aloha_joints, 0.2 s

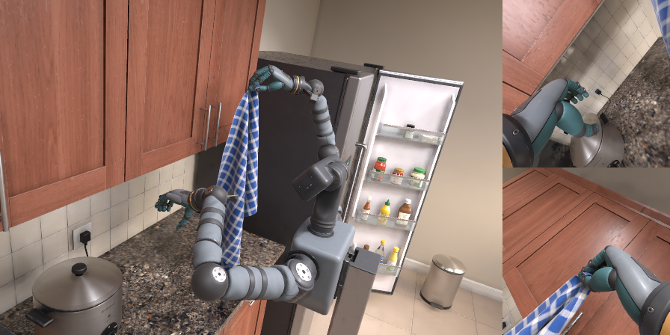R joints 157 39 -86 58 118 -59 -7, 407 -137 1702, 76 40 -52, 33 45 83, 0, tips 15 43 124, 22 50 126, 5 48 126, -13 47 121, -27 49 109. L joints 122 61 -87 119 74 -69 42, 476 158 1309, 41 2 -91, -86 35 -38, 63, tips 15 -8 124, 21 -85 126, 4 -86 125, -13 -86 122, -28 -88 109. Torso joints 841. Camera -118 1004 1886, 37 -86 -35, -89 -43 14
[2.126, 1.056, -1.515, 2.076, 1.289, -1.205, 0.724, 0.65, 0.015, -0.008, 0.124, 0.021, -0.085, 0.126, 0.004, -0.086, 0.125, -0.013, -0.086, 0.122, -0.028, -0.088, 0.109, 2.739, 0.675, -1.493, 1.004, 2.056, -1.031, -0.127, 0.00, 0.015, 0.043, 0.124, 0.022, 0.050, 0.126, 0.005, 0.048, 0.126, -0.013, 0.047, 0.121, -0.027, 0.049, 0.109, 0.841]

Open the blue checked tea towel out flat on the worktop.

[2.065, 1.127, -1.521, 2.125, 1.259, -1.070, 0.579, 0.65, 0.015, -0.007, 0.125, 0.021, -0.085, 0.126, 0.004, -0.086, 0.125, -0.013, -0.087, 0.122, -0.028, -0.088, 0.109, 2.740, 0.680, -1.496, 1.015, 2.052, -1.025, -0.123, 0.00, 0.021, 0.081, 0.101, 0.018, 0.026, 0.114, 0.005, 0.035, 0.118, -0.012, 0.048, 0.121, -0.028, 0.050, 0.109, 0.841]
